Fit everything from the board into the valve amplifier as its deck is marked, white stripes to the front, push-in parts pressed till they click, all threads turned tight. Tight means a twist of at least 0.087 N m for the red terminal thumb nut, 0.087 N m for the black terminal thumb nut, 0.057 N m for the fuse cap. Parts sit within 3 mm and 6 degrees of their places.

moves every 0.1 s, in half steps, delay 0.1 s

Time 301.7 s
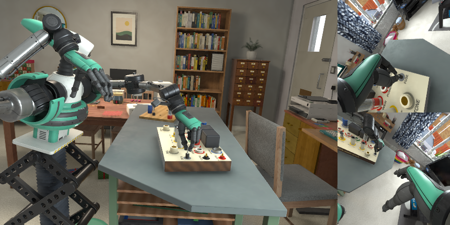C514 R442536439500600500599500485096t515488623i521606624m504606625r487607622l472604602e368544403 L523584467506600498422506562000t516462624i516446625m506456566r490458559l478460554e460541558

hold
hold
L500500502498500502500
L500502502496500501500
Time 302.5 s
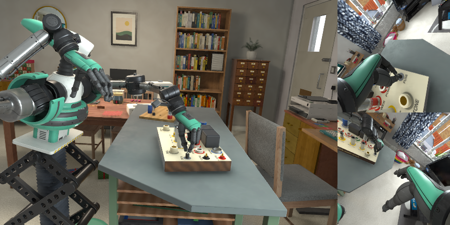C514 R442536439500600500599500485096t515488623i521606624m504606625r487607622l472604602e368544403 L523586467505600496422507562000t515462624i516446625m506456566r490458559l478460554e461542559

L500506500
hold
hold
Li501505498
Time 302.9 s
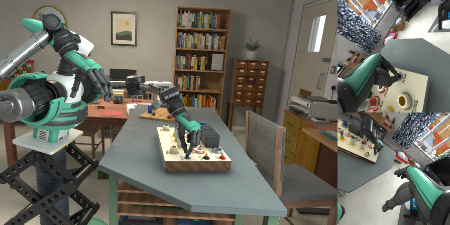C514 R442536439500600500599500485096t515488623i521606624m504606625r487607622l472604602e368544403 L523587467505600496422506562000t515462624i516446625m506456566r490458559l478460554e461542559

L500498500t500497499i500502499
L500496500t500501500i500499500
Li500499500
L500494502t500502500i500499500
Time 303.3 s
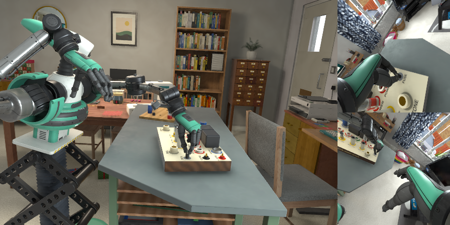C514 R442536439500600500599500485096t515488623i521606624m504606625r487607622l472604602e368544403 L523587467505600496422506562000t515463625i516445625m506456566r490458559l478460554e461542559

L500484500t500502500i499498500
L500468500502500502500t500503500i499497500
L500446500503500503500t500502500m500500501r500500501l500500501
L498428500503500505500i500497500m500499503r500500502l500501502
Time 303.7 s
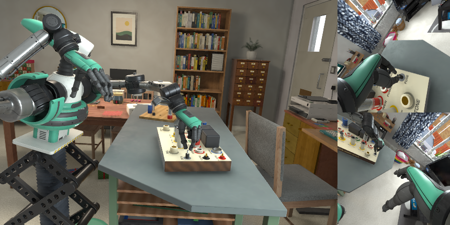C514 R442536439500600500599500485096t515488623i521606624m504606625r487607622l472604602e368544403 L523582467504600497422505562002t515466625i516443625m506456566r490458559l478460554e460541559

L500418500503500505500m500499504l501502503
L500422498505500505500m500499504r500500502l501501503
L500438500m500500502r500500502l501501502
L498460500m500500502r500500502l500500502
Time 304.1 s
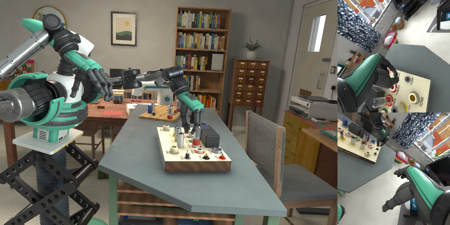C514 R442536439500600500599500485096t515488623i521606624m504606625r487607622l472604602e368544403 L523566467500600499422501562004t515466625i516440625m507455571r490458562l479461557e456534552

L500480500m500500502r500500502
Lr500500502
Ll500500501
Lm500501501r500501501
hold
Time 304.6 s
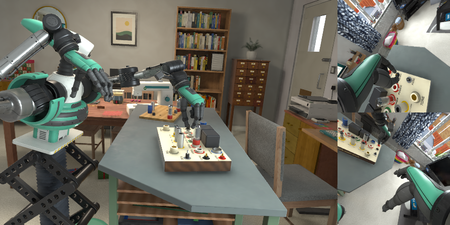C514 R442536439500600500599500485096t515488623i521606624m504606625r487607622l472604602e368544403 L523562467500600499422501562004t515467625i516440625m507455573r490459565l478461559e454532549

Lt500505501i500493502m499501505
Lt500518502i499478503m499497521
Lt500534501i502467501m498476542r500500501
Lt500538498i505466498m499451545
Lt500528496i506475496m500443528
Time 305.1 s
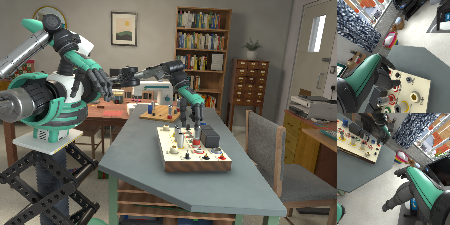C514 R442536439500600500599500485096t515488623i521606624m504606625r487607622l472604602e368544403 L523562467500600499422501562033t515484627i516419628m505452598r490459565l478461559e454532549

Li506487497m502464508
Lm502482500
hold
hold
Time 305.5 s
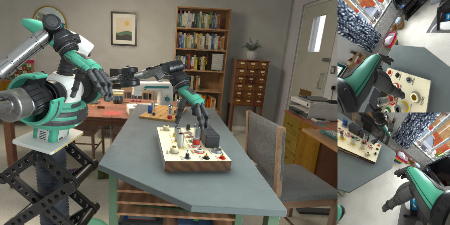C514 R442536439500600500599500485096t515488623i521606624m504606625r487607622l472604602e368544403 L523562467500600499422501562096t515511623i523394624m506397626r490459566l478461559e454532549

L496498518t500489502i500505501m500507500
L492498535502502500500t500484501i500511501m500511499
L490502561t500485501i500512501m500511500e537490590
L484504578t500489500i500511500m500511500e536490611
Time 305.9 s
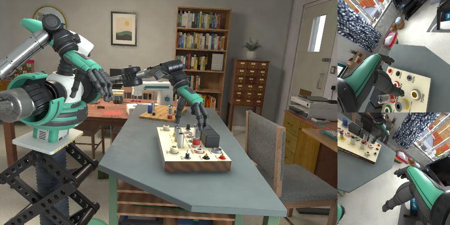C514 R442536439500600500599500485096t515488623i521606624m504606625r487607622l472604602e368544403 L522562471501600500422500562086t515502625i523401626m506401625r490459566l478461559e457532555

L480504596500502502500t500489500i500511500m500512500e529492626
L476504605t500486500i500511500m500512500
L475500611500502500500t500488500i500511500m500512500
L474504613t500490500i500511500m500512500
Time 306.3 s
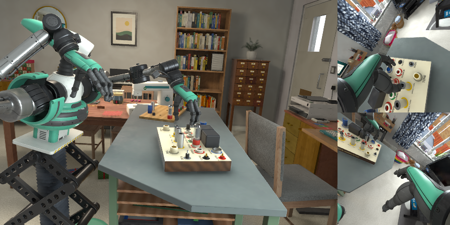C514 R442536439500600500599500485096t515488623i521606624m504606625r487607622l472604602e368544403 L518563489501600500423501563056t515487624i523416626m506416625r490459566l478461559e463530581

L477504612500504502500t500498500i500510500m500505500
L478506612t500498500i500506500m500505500e477506610
L479504612i500501500m500502500e471508602
L477504612502502500500t501495499i500502499m500504499r500500498l501499498e463514598
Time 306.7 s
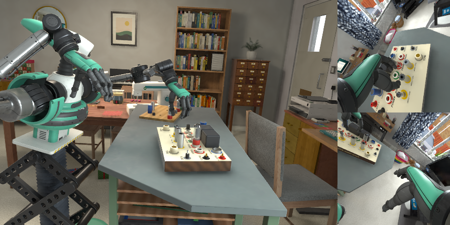C514 R442536439500600500599500485096t515488623i521606624m504606625r487607622l472604602e368544403 L513564513501600499424501565038t515479625i523428626m506426625r490459566l478461559e461533606

L475504611t501500500i500502500m500501500r500501500l501500500e456516595
L475502611t501496499i500504499m500502499r500500499l501500500e449514589
L477504612502502502500t500501500i500499500m500499500r500500501l500500501e444520584
L479504612i500499500m500500501e437518580
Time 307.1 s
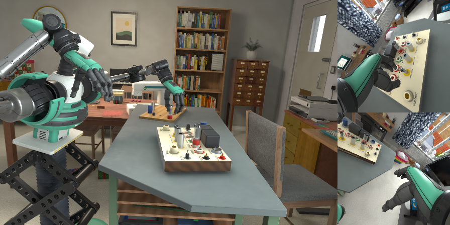C514 R442536439500600500599500485096t515488623i521606624m504606625r487607622l472604602e368544403 L507566537501600500424501565032t515477624i523430625m506429625r490460565l479461559e452536627

L478506612m500500501l500500501
L477504612
L477502612
L477504612
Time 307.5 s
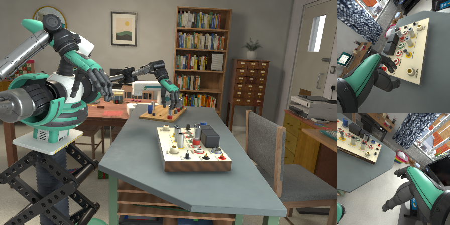C514 R442536439500600500599500485096t515488623i521606624m504606625r487607622l472604602e368544403 L502567560501600500425501566033t515477624i523429625m506429626r490460566l479461560e437540643

L477504610
L477506610500498500500
L477506610
L477504610500498500500
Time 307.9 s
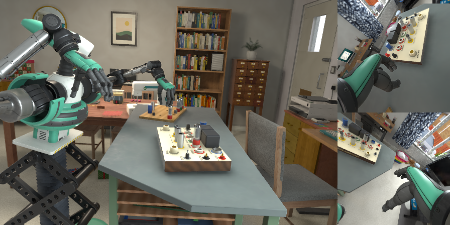C514 R442536439500600500599500485096t515488623i521606624m504606625r487607622l472604602e368544403 L497568584501600500424501565033t515477624i523429625m506429626r490460566l479461560e419545654

L477504610502496502500
L477504610502496502500
L477504610500496500500
L477506610500496500500e443516507
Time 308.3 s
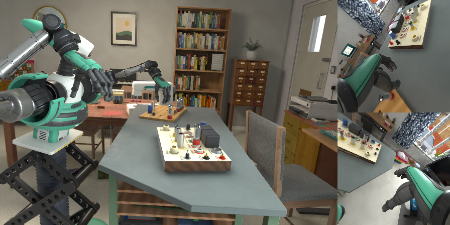C514 R442536439500600500599500485096t515488623i521606624m504606625r487607622l472604602e368544403 L492569608500600500423500563033t515477624i523429625m506429626r490460566l479461560e403548658

L477506610502494500500
L477504610502494500500
L475506609500494500500
L477504610500492500500
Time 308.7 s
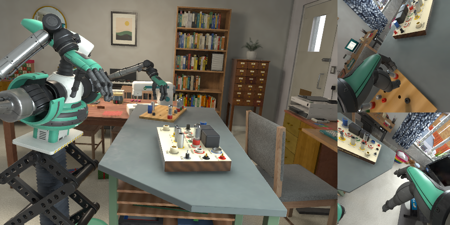C514 R442536439500600500599500485096t515488623i521606624m504606625r487607622l472604602e368544403 L487570632500600500420500560033t515477624i523429625m506429626r490460566l479461560e391551659

L477504610500492500500e478508499
L477506608502492500500e486508499
L478510606502496500500e496506499
L479512602502504500500
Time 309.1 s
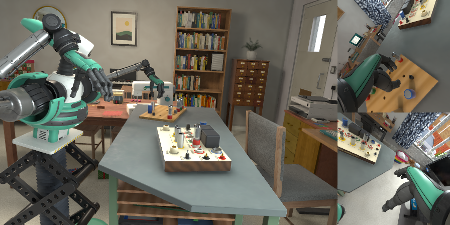C514 R442536439500600500599500485096t515488623i521606624m504606625r487607622l472604602e368544403 L481572655501600499417501556033t515477624i523429625m506429626r490460566l479461560e386552658

L481514592502518500500
L483518584500530500500
L485528575500532500500
L488532561502528500500
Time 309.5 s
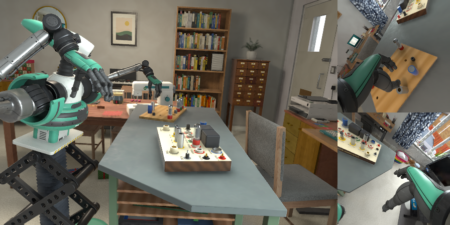C514 R442536439500600500599500485096t515488623i521606624m504606625r487607622l472604602e368544403 L477575675500600499424501565033t515477624i523429625m506429626r490460566l479461560e390551659

L493532537502516500500
L496530516502506500500
L497518503502502500500
hold
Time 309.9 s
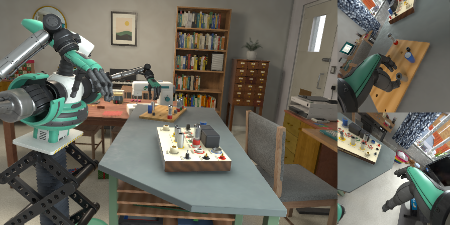C514 R442536439500600500599500485096t515488623i521606624m504606625r487607622l472604602e368544403 L475582684500600499433501575033t515477624i523429625m506429626r490460566l479461560e396550659

hold
hold
L504502499
L506506499
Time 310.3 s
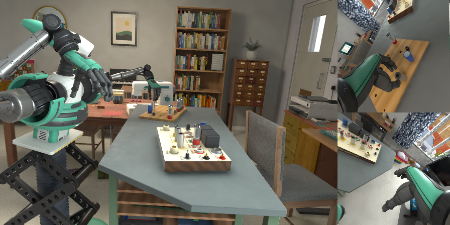C514 R442536439500600500599500485096t515488623i521606624m504606625r487607622l472604602e368544403 L475583684500600500434500575033t515477624i523429625m506429626r490460566l479461560e395550659

L504508499
L502512498
L500520500
L500528500t500498500i500502500m500504499
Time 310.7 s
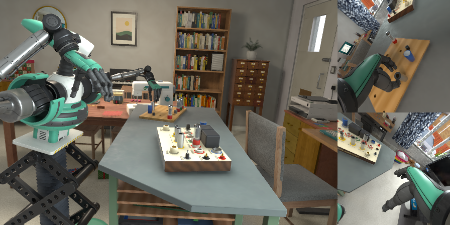C514 R442536439500600500599500485096t515488623i521606624m504606625r487607622l472604602e368544403 L476585684500600500434500575033t515477624i523429625m506429626r490460566l479461560e396550659

L500526500t500492500i500508500m500506499
L498518500t500491500i500505500m500505500
L500508500t500496500i500505500m500504500
L500504500t500502500i500501500m500504500
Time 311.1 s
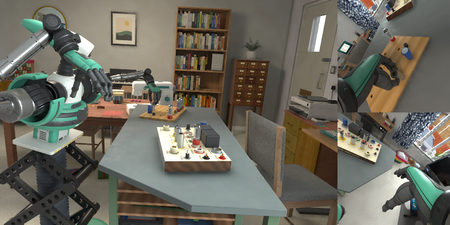C514 R442536439500600500599500485096t515488623i521606624m504606625r487607622l472604602e368544403 L476590684500600500434500575022t515472624i524434625m506434625r490460566l479461560e395551659

L500504500t500496499i500503499m500502499
Lt501484496i499507498m500505498r500500498l500499498
Lt502475492i499511497m500508497r500500497l501500497
Lt503475491i498511496m499510496l501499497
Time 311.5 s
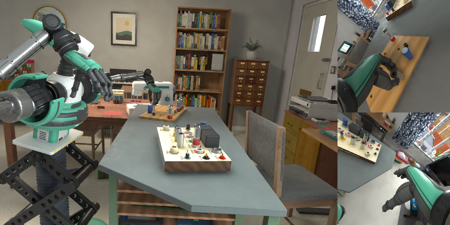C514 R442536439500600500599500485096t515488623i521606624m504606625r487607622l472604602e368544403 L476590684500600500434500575020t515471624i524436625m506436625r490459565l478461559e395551659

L500498500t503475491i498513496m499511496r500500497l501499497
L500486498r500500497
L501468496l500500498
L504448482500502500500r500500497l500500498
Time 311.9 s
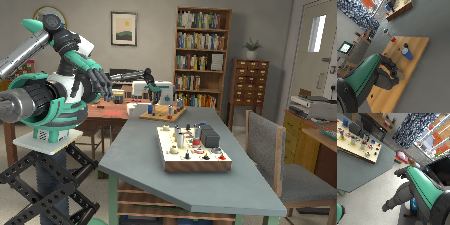C514 R442536439500600500599500485096t515488623i521606624m504606625r487607622l472604602e368544403 L476589684500600500434500575019t515470624i524435625m506436625r490459561l479460555e395551659

L508436465500504500500
L514436440500506500500r500499497l500499498
L518444420500506500500
L521456406500506500500
